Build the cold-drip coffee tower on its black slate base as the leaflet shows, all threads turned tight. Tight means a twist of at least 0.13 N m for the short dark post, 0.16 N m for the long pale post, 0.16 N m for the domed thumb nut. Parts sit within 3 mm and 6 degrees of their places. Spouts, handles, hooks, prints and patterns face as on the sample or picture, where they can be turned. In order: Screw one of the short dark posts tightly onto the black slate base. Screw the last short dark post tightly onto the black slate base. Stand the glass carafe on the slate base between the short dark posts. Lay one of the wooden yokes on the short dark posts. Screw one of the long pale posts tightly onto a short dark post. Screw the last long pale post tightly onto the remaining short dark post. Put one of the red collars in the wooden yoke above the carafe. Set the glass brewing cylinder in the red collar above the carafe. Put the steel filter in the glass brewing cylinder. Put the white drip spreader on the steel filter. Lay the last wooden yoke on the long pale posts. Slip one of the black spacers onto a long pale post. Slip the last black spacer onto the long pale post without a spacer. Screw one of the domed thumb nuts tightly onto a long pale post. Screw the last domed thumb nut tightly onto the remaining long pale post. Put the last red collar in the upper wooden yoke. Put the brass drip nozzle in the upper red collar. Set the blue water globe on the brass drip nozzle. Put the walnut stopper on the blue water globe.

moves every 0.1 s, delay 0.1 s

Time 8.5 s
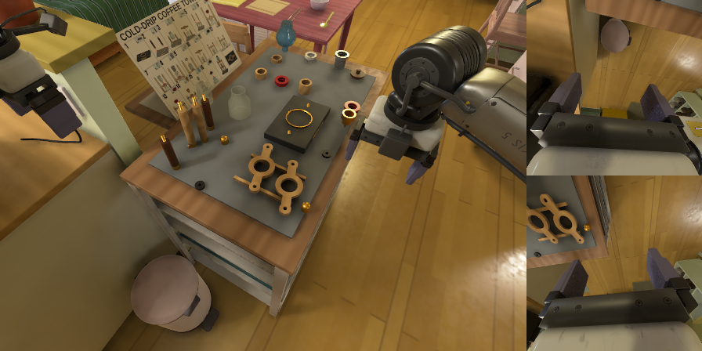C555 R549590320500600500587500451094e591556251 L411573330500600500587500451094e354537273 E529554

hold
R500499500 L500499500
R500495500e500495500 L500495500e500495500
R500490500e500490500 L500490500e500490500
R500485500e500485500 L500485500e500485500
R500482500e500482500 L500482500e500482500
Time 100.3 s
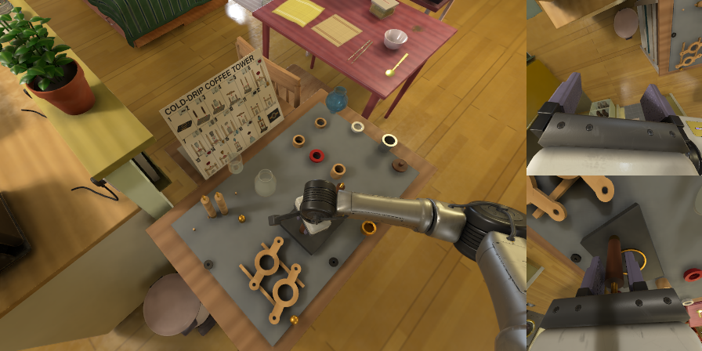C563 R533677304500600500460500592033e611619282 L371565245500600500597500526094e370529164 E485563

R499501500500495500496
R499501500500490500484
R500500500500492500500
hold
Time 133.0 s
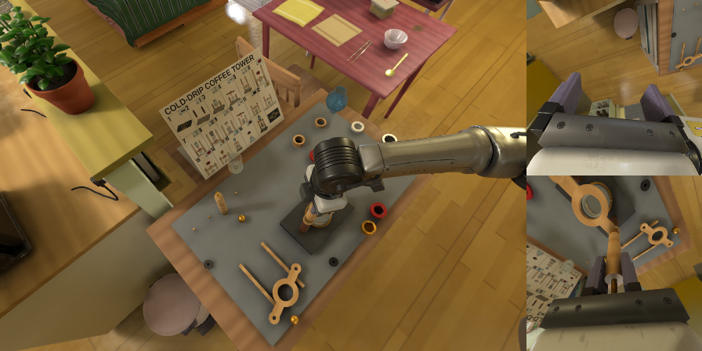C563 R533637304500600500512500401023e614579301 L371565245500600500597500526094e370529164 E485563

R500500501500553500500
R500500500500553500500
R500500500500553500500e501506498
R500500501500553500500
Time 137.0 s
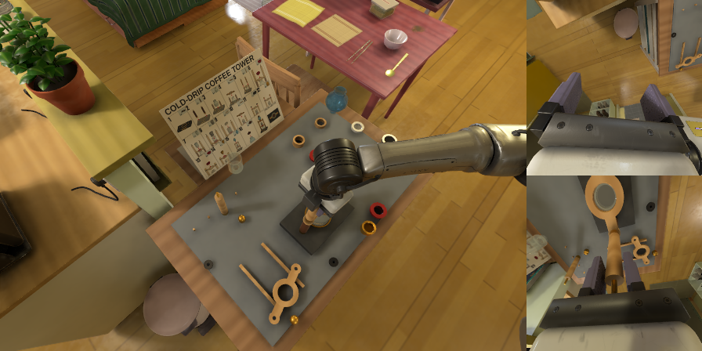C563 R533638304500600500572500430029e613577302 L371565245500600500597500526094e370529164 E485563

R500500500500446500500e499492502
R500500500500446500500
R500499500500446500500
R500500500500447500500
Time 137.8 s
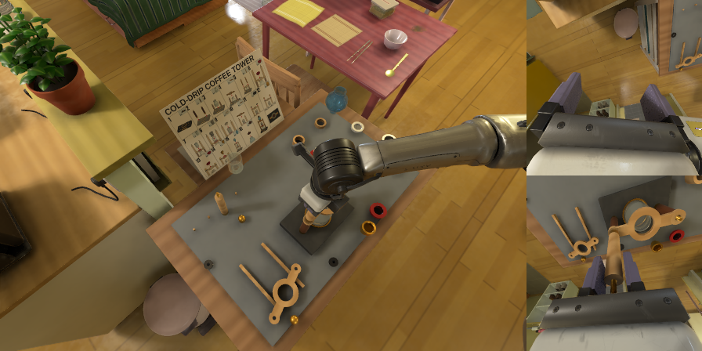C563 R533638304500600500569500573029e612571303 L371566245500600500597500526094e370529164 E485563

R499500500500450500500e495491503
R499500500500468500500
R500500500500488500500
hold
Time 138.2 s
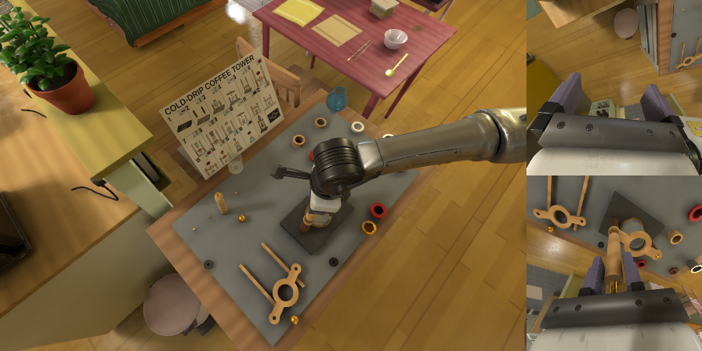C563 R533638304500600500509500600029e611568304 L371565245500600500597500526094e370529164 E485563

R500500500500500500486
hold
hold
hold
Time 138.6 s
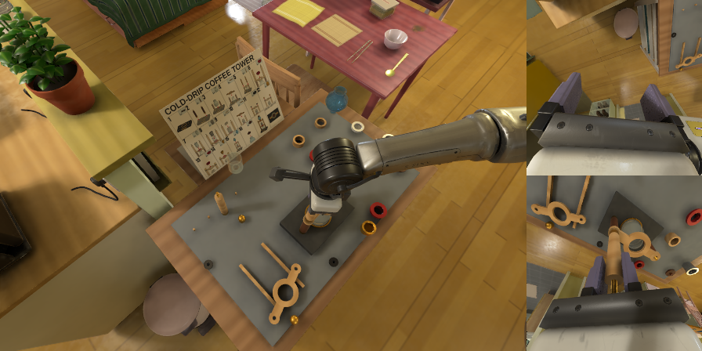C563 R533637304500600500507500600023e611568304 L371565245500600500597500526094e370529164 E485563

hold
hold
R500500500500522500500
R500500500500544500500
R500500500500553500500
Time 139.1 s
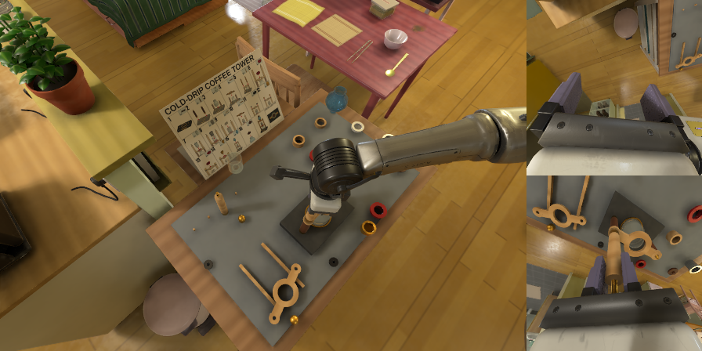C563 R533637304500600500519500598023e611568304 L371565245500600500597500526094e370529164 E485563

R500500500500554500500
R500500500500554500500
R500500500500554500500e501504499
R500500500500554500500
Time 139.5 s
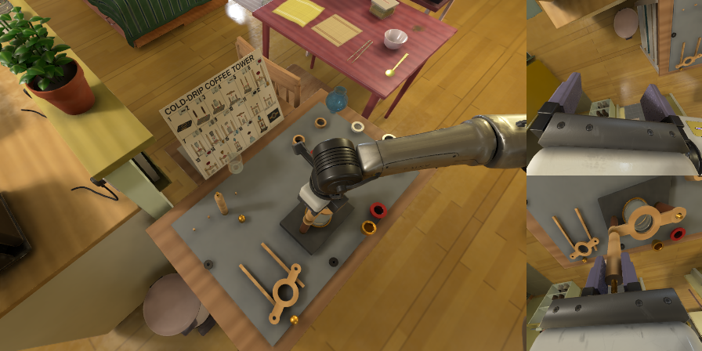C563 R533638304500600500583500555023e612572303 L371565245500600500597500526094e370529164 E485563

R500500500500554500500
R500500500500554500500
R500500500500554500500
R500500500500553500500e501504499
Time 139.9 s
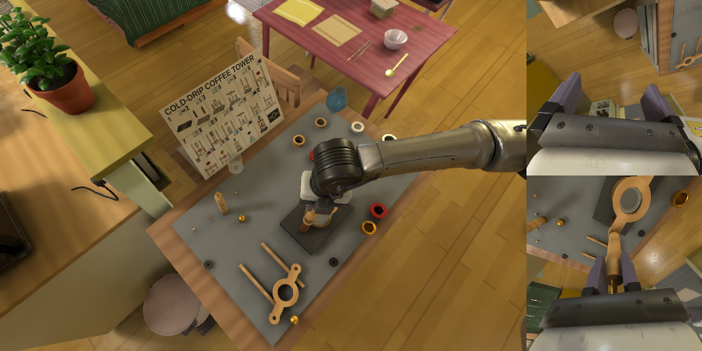C563 R533638304500600500598500479023e613575302 L371565245500600500597500526094e370529164 E485563

R500500500500553500500
R500500500500554500500
R500500500500554500500
R500500500500554500500
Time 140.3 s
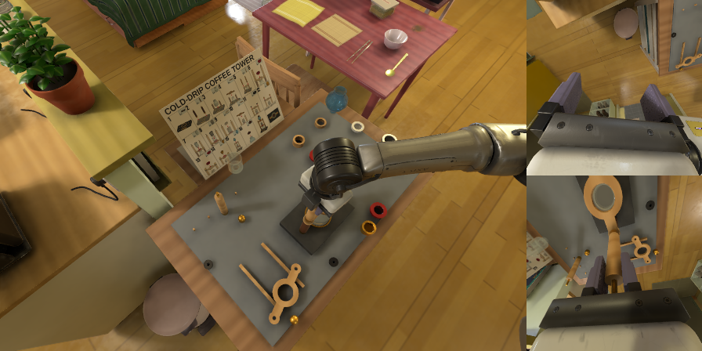C563 R533638304500600500554500416023e613577301 L371565245500600500597500526094e370529164 E485563

R500500500500554500500e501506498
R500500500500553500500
R500500500500554500500
R500500500500554500500e500506498
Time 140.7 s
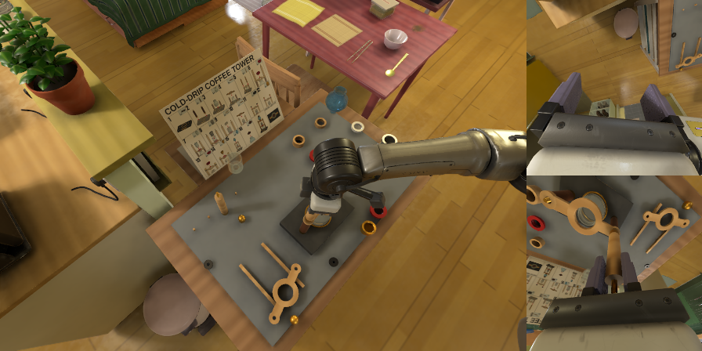C563 R533638304500600500478500402023e614581300 L371565245500600500597500526094e370529164 E485563

R500500501500554500500
R500500501500554500500
R500500500500554500500
R500500501500554500500e500507498
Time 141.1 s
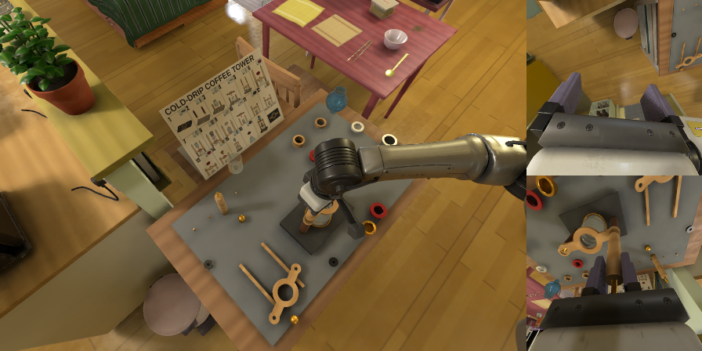C563 R533638304500600500415500447023e614584299 L371566245500600500597500526094e370529164 E485563

R500500501500553500500
R500500501500553500500
R500500501500554500500e499506498
R500500501500554500500
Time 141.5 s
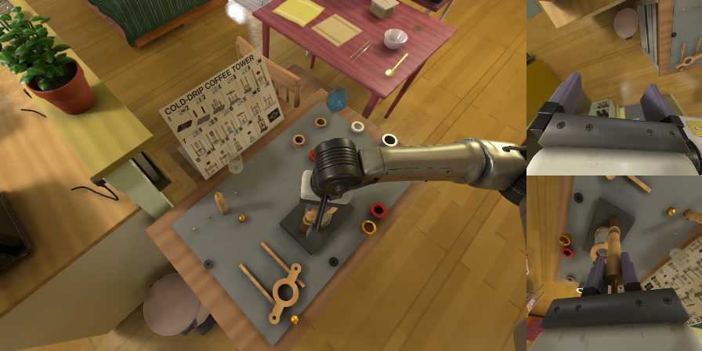C563 R533638304500600500403500523023e614587298 L371565245500600500597500526094e370529164 E485563

R500500501500554500500
R500500501500554500500
R500500501500550500510e500506498
R500500500500531500506
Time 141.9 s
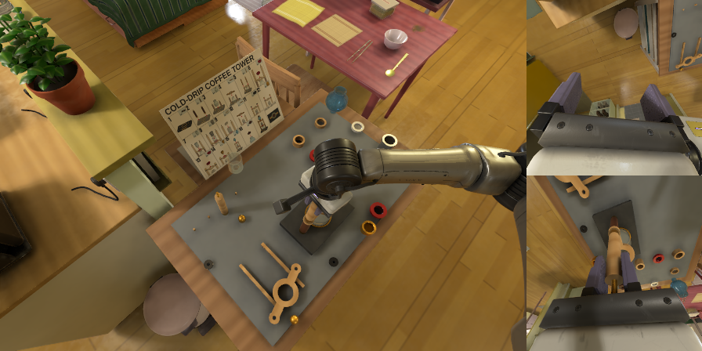C563 R533638304500600500449500586023e614591297 L371565245500600500597500526094e370529164 E485563

R500500500500512500500
hold
R500500500500496500500
R500500500500477500500
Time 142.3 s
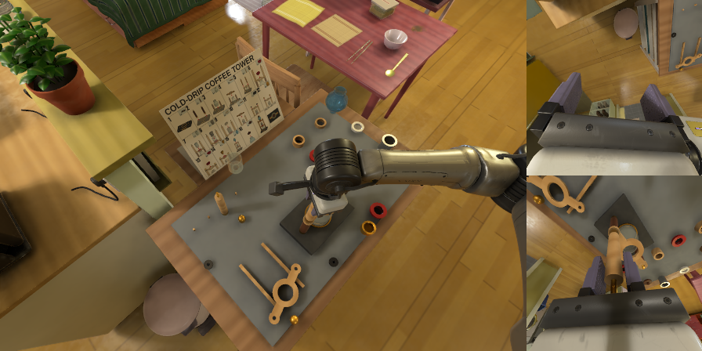C563 R533638304500600500475500597029e614591297 L371565245500600500597500526094e370529164 E485563

R500500500500458500500
R500500500500449500500
R500500500500447500500e499489504
R500500500500446500500
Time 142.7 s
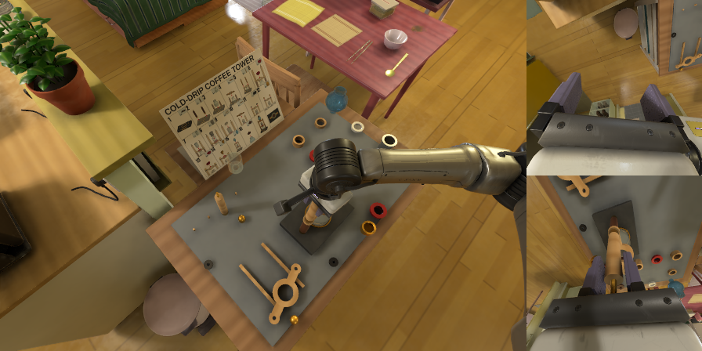C563 R533638304500600500431500572029e614590297 L371565245500600500597500526094e370529164 E485563

R501500500500446500500
R500500500500446500500
R500500500500446500500
R500500500500446500500e499491503
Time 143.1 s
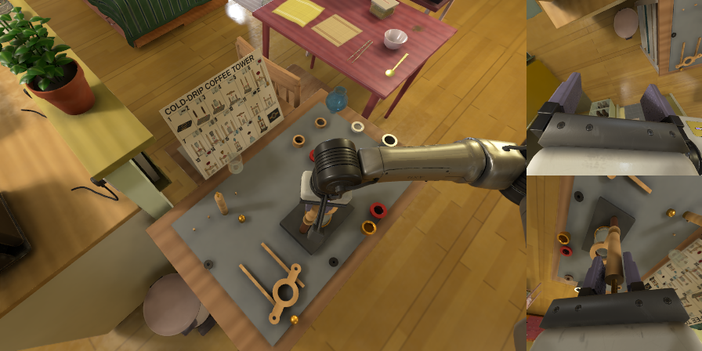C563 R533638304500600500400500501029e614586299 L371565245500600500597500526094e370529164 E485563

R500500500500447500500
R500499500500447500500
R500500500500446500500
R500500500500446500500e499490503
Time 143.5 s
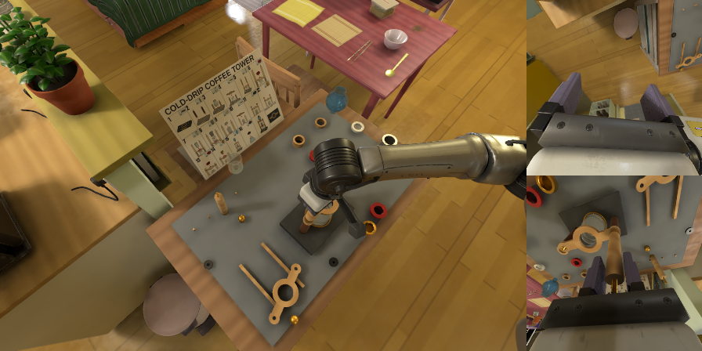C563 R533638304500600500429500430029e614583300 L371565245500600500597500526094e370529164 E485563

R500500500500446500500
R500500500500446500500
R500500500500446500500
R500500500500447500500
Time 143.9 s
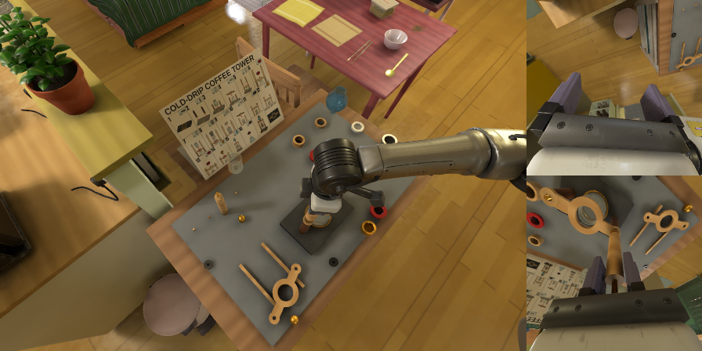C563 R533638304500600500501500400029e614579301 L371565245500600500597500526094e370529164 E485563

R500500500500447500500
R500500500499447500500e497490503
R500500500499446500500
R500499500500446500500
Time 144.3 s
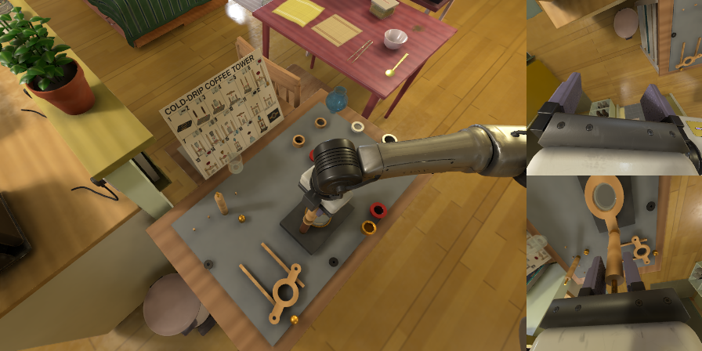C563 R533638304500600500571500430029e613577302 L371565245500600500597500526094e370529164 E485563

R500500500500446500500
R500500501500446500500
R500500500500446500500e499492502
R500500499500447500500
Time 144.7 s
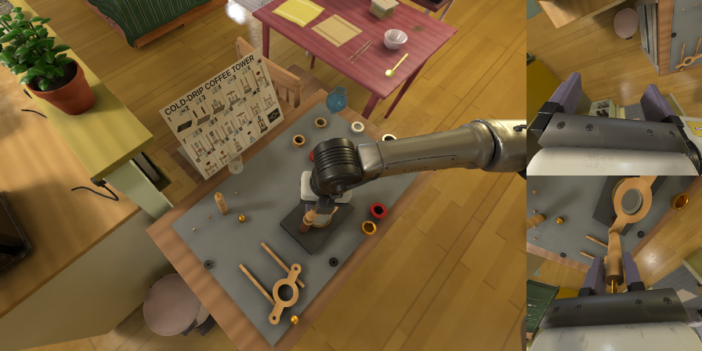C563 R533638304500600500600500502029e613574302 L371565245500600500597500526094e370529164 E485563

R500500500500447500500
R500500500500446500500
R500499500500446500500e498491502
R500500500500446500500
